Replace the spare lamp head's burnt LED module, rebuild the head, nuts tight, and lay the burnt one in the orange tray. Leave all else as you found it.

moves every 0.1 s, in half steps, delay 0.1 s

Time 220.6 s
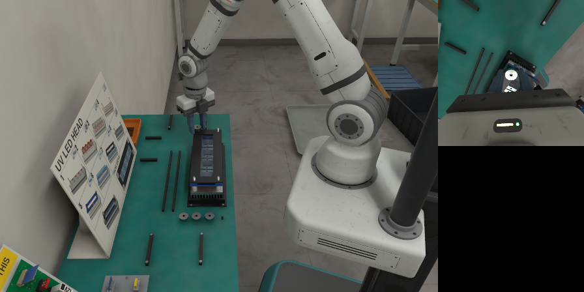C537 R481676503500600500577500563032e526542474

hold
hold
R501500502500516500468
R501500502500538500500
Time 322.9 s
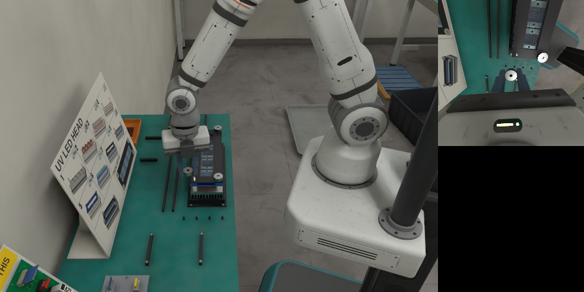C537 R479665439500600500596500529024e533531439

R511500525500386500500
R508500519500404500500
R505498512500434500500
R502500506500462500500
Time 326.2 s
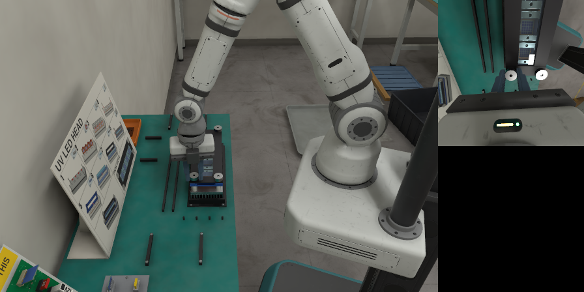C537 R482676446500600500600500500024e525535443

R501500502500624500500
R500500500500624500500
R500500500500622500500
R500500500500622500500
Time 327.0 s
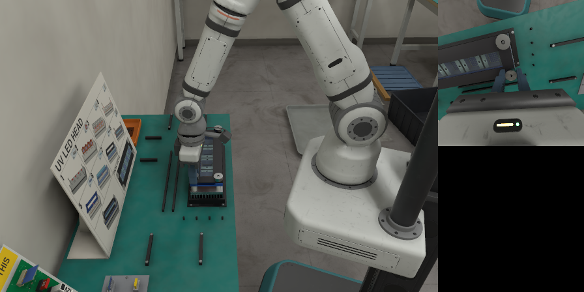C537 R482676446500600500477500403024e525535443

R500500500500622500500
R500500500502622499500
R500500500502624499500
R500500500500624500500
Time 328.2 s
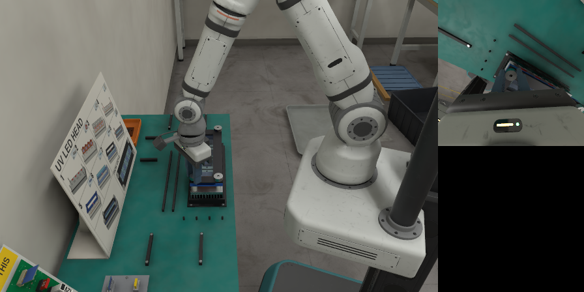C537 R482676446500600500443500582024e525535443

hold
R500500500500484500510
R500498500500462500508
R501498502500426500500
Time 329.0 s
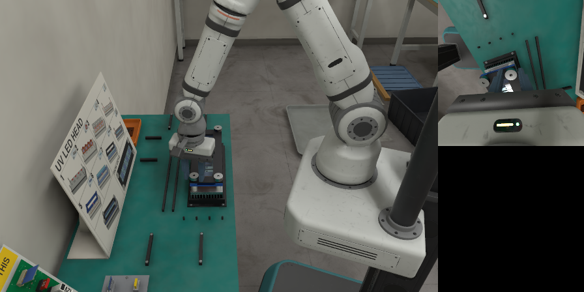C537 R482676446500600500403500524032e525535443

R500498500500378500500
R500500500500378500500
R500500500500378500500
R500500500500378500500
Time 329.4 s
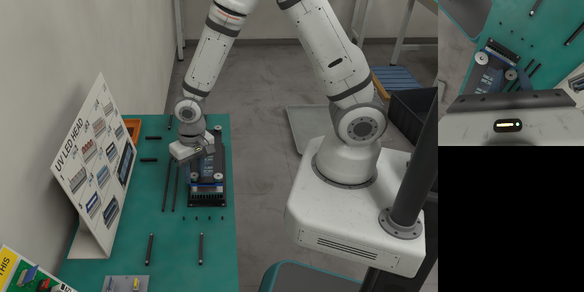C537 R482676446500600500428500431032e525535443

R500498500500376500500
R500500500500376500500
R500500500500378500500
R500500500500378500500
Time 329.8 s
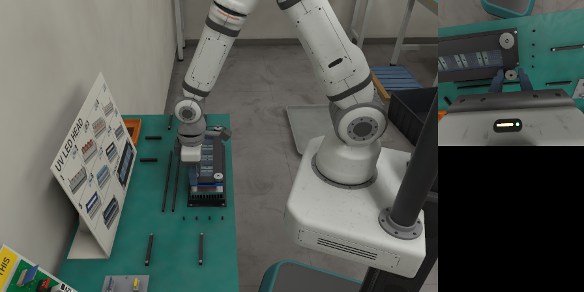C537 R482676446500600500509500400032e525535443

R500500500500378500500
R500500500500378500500
R500500500500376500500
R500498500500376500500
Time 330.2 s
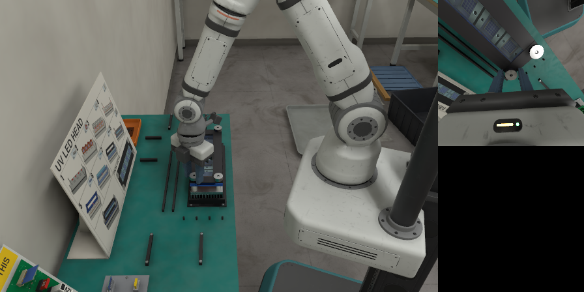C537 R482676446500600500583500445032e525535443

R500498500500378500500
R500500500500378500500
R502500499500378500500
R502500499500378500500
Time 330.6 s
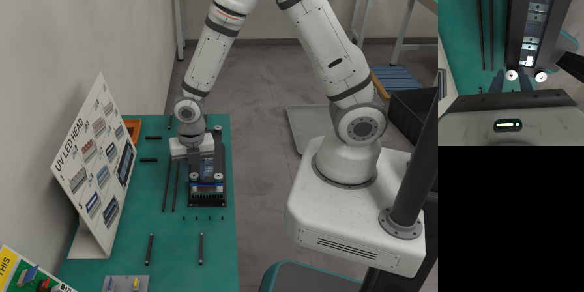C537 R482676446500600500595500531032e525535443

R501500502500380500500
R501500502500394500500
R500500500500414500500
R500500500500450500500
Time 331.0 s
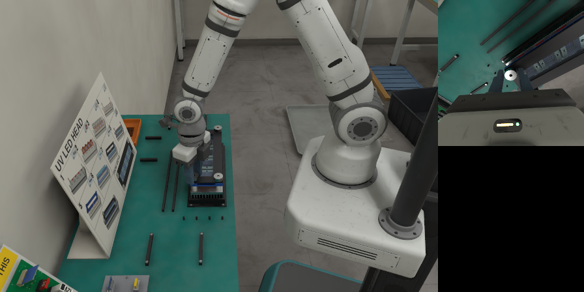C537 R482676446500600500543500590032e525535443

R500500500500482500500
hold
hold
R500498500498516501468
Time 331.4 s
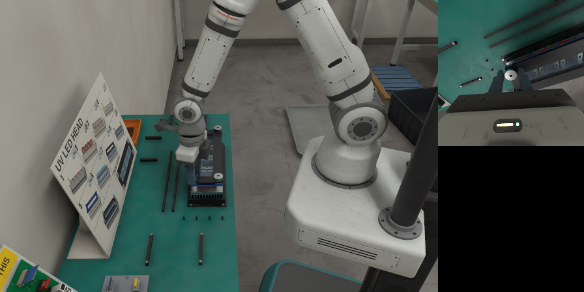C537 R482676446500600500529500596032e525535443

R500498500500538500500
R500500500500574500500
R500500500500604500500
R500500500500620500500
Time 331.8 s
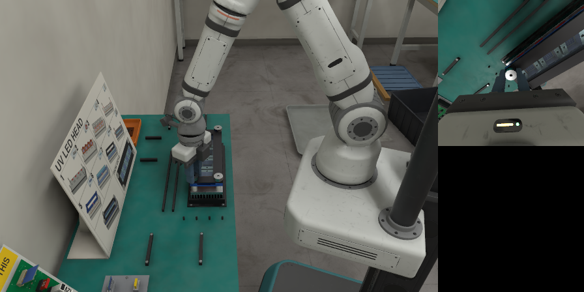C537 R482676446500600500563500578023e525535443

R500500500500622500500
R500500500500624500500
R500500500500624500500
R500500500500622500500
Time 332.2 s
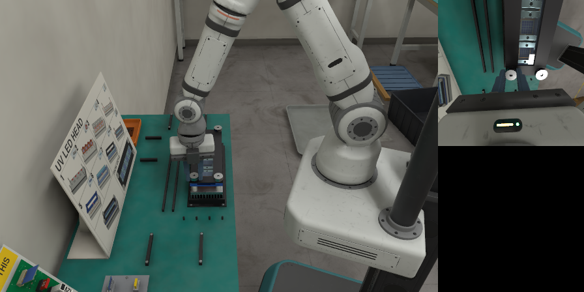C537 R482676446500600500600500499023e525535443

R500500500500622500500
R500500500500622500500
R500500500502624499500
R500500500502624499500
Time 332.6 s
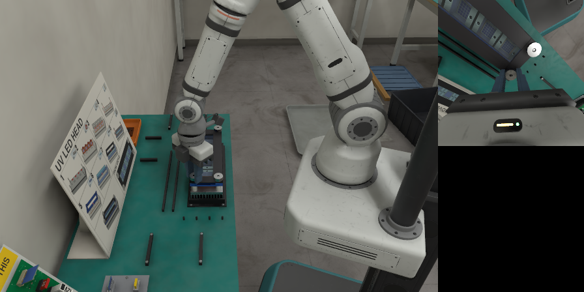C537 R482676446499600500571500429023e525535443

R500500500500622500500
R500500500500622500500
R500500500500622500500
R500500500500624500500
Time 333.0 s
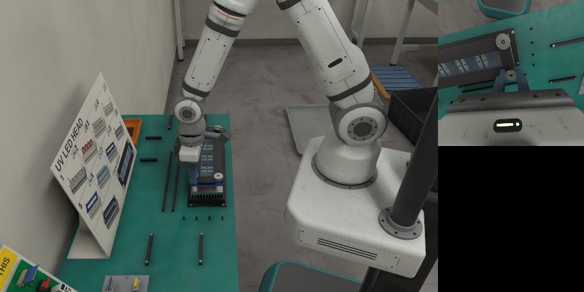C537 R482676446500600500478500403023e525535443

R500500500500624500500
R500500500500622500500
R500500500500622500500
R500500500500624500500
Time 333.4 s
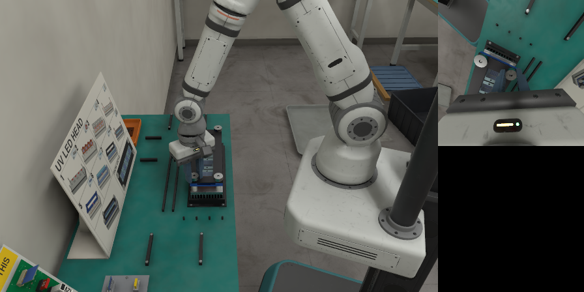C537 R482676446500600500415500447023e525535443

R500500500500624500500
R500500500500622500500
R500500500500620500500
R500500500500606500500
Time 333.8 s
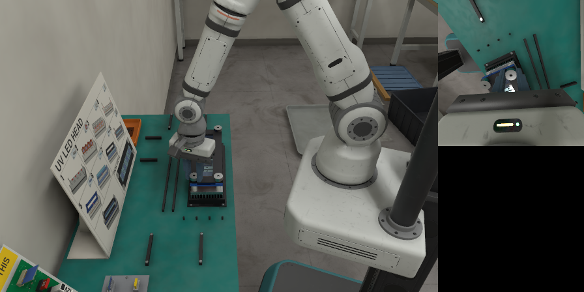C537 R482676446499600500410500544023e525535443

R500500500500586500500
R500500500500550500500
R500500500500518500500
hold
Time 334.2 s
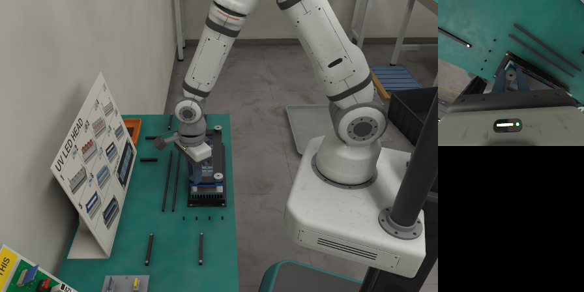C537 R482676446499600500443500582023e525535443

hold
R500500500500484500510
R500500500500462500509
R500500500500426500500
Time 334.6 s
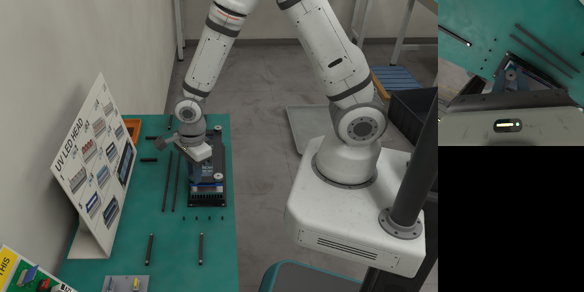C537 R482676446499600500437500577023e525535443

R500500500500396500500
R500500500500380500500
R500500500500378500500
R500500500500378500500
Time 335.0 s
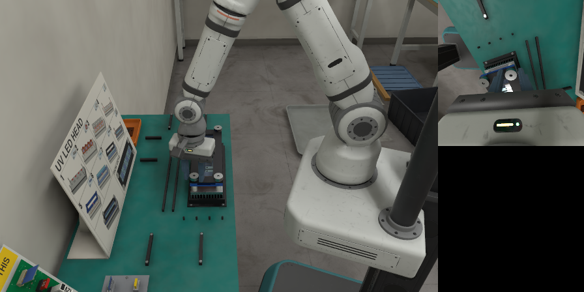C537 R482676446499600500401499513032e525535443

R500500500500378500500
R500500500500376500500
R500500500500376500500
R500498500500378500500
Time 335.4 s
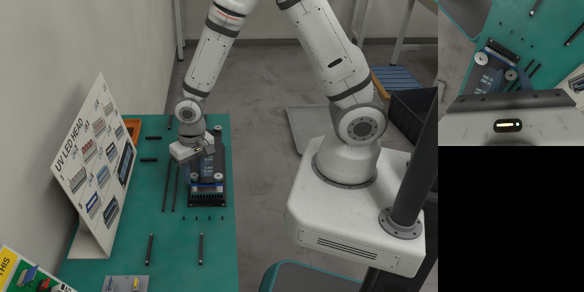C537 R482676446499600500428500431032e524535443

R500498500500378500500
R500500500500378500500
R500500500500378500500
R500500500500376500500
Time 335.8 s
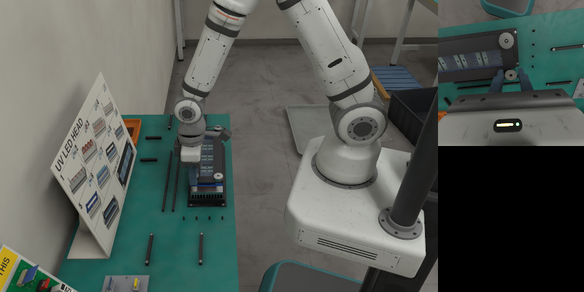C537 R482676446500600500509500400032e525535443

R501500502500376500500
R501500502500378500500
R500500500500378500500
R500500500500378500500
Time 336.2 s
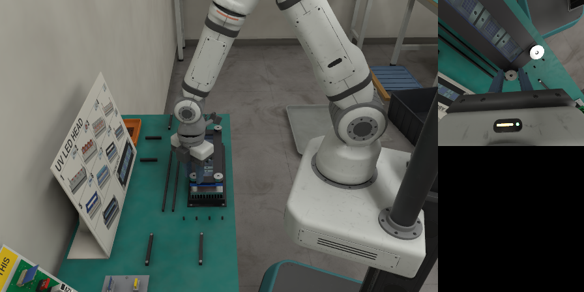C537 R482676446500600500583500445032e524536443

R502500499500378500500
R500498500500378500500
R500498500500376500500
R500500500500376500500
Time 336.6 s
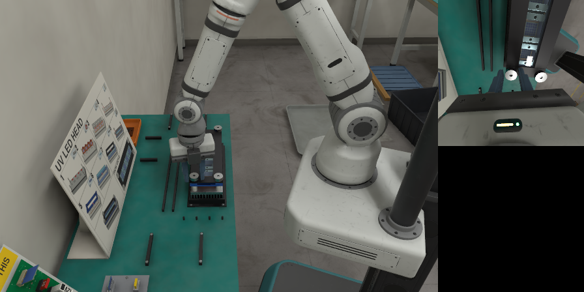C537 R482676446500600500598500520032e524536443

R500500500500380500500
R500500500498394501500
R500500500498414501500
R500500500500450500500
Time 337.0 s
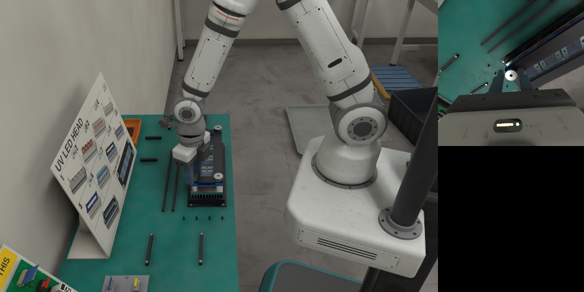C537 R482676446500600500549500587032e524536443

hold
R500500500500498500500
hold
hold
R500498500500518500468
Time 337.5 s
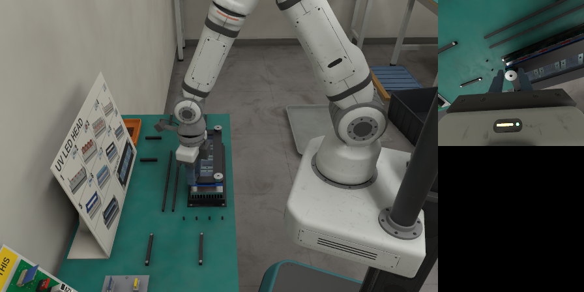C537 R482676446500600500529500596032e524536443

R500498500500538500500
R500500500500574500500
R500500500500604500500
R500500500500620500500
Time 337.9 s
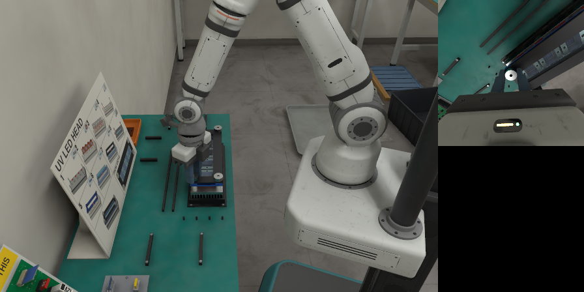C537 R482676446500600500563500577025e525535443

R500500500500622500500
R500500500500622500500
R500500500500622500500
R500500500500624500500
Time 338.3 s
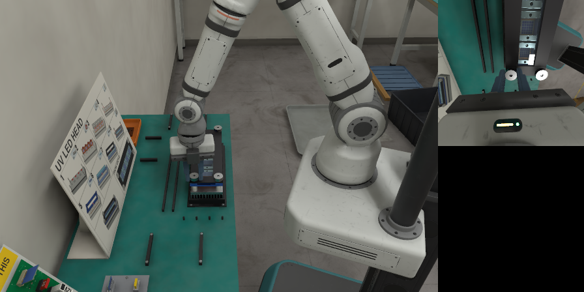C537 R482676446500600500600500500024e525535443

R500500500500624500500
R499500498500622500500
R499500498500622500500
R499500498500622500500
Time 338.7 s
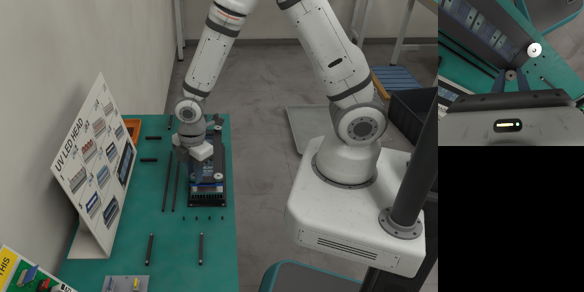C537 R482676446499600500562500422024e525535443

R499500498500622500500
R500500500500624500500
R500500500500624500500
R500500500500622500500
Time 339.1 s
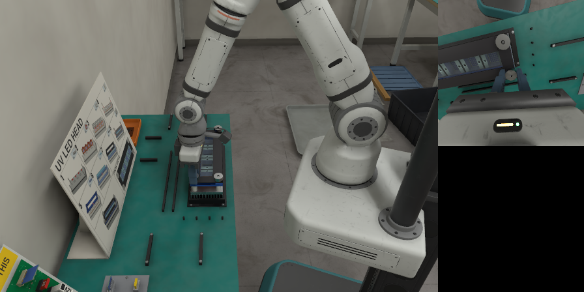C537 R482676446499600500488500401024e525535443

R498500501500622500500
R498500501500624500500
R498500501500624500500
R498500501500622500500
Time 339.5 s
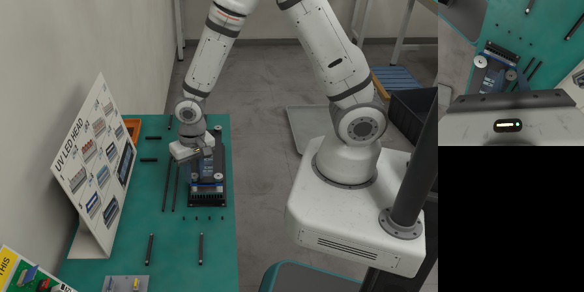C537 R482676446499600500410500457024e525535443

R500500500500622500500
R500500500500622500500
R500500500500620500500
R500500500500606500500
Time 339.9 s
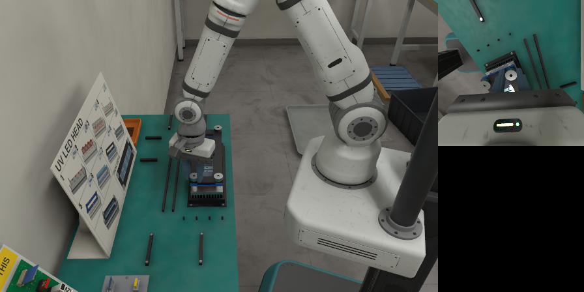C537 R482676446500600500410500543024e524535443

R500500500500586500500
R500500500500552500500
hold
hold
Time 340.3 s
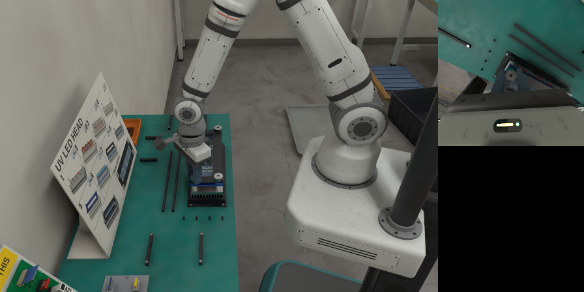C537 R482676446500600500442500582024e524536443

hold
R500500500500484500510
R500500500500462500508
R500500500500426500500
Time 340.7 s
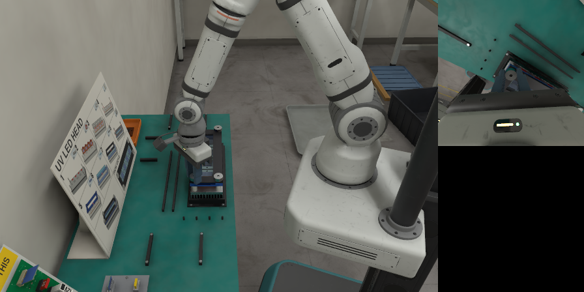C537 R482676446500600500437500578029e524536443

R500500500500394500500
R501500502500380500500
R501500502500378500500
R500500500500378500500
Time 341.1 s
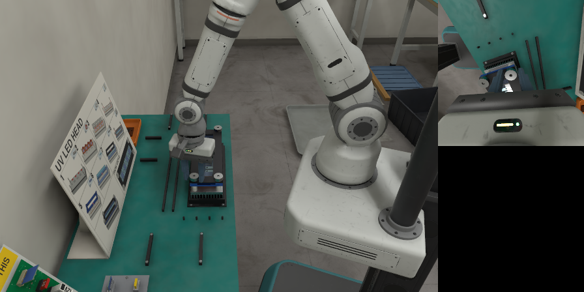C537 R482676446499600500401499513032e524536443

R500500500499378498500
R500500500499378498500
R500500500500376500500
R500498500500376500500
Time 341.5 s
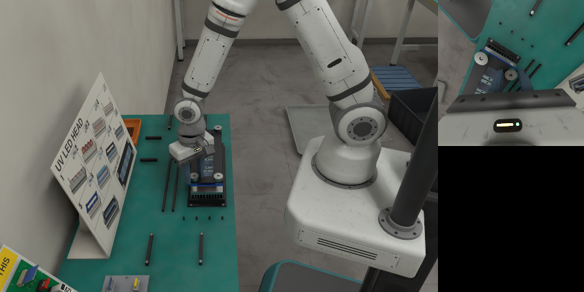C537 R482676446500600500428500431032e524536443

R502498499500378500500
R500500500500378500500
R500500500500378500500
R500500500500378500500
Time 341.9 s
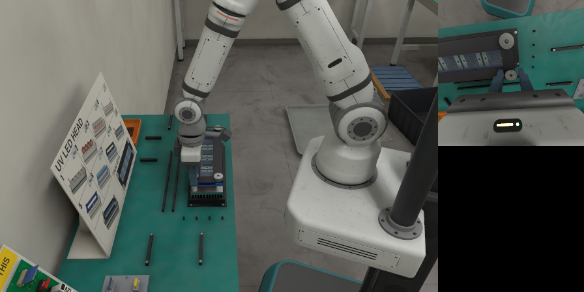C537 R482676446500600500509500400032e524536443

R500500500500376500500
R500500500500376500500
R500500500500378500500
R500500500500378500500
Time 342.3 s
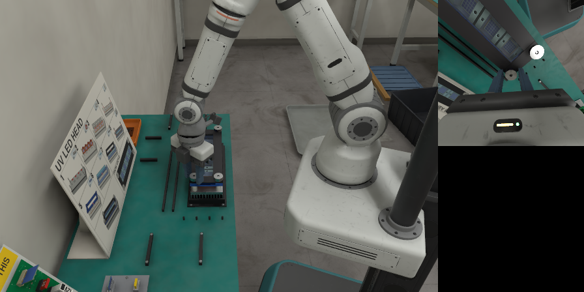C537 R482676446500600500577500436032e524536443

R500500500500378500500
R500498500500378500500
R500498500500378500500
R500500500500376500500
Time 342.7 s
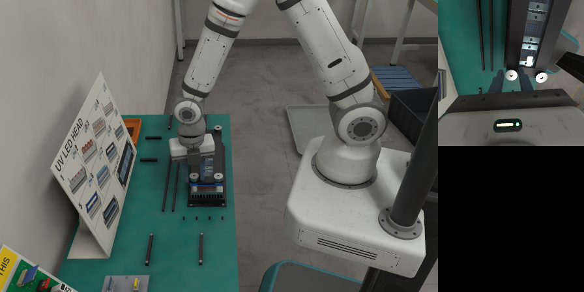C537 R482676446500600500595500531032e524536443

R500500500500380500500
R500500500500394500500
R500500500500414500500
R500500500500450500500
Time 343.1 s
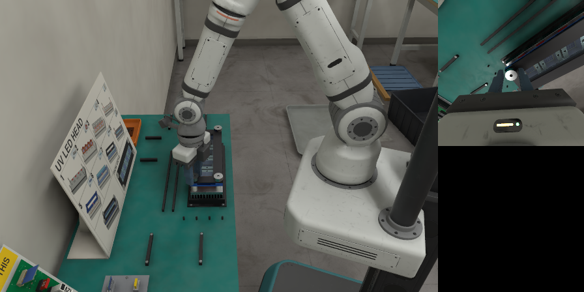C537 R482676446500600500543500590032e524536443

R500500500500482500500
hold
hold
R500498500500516500468
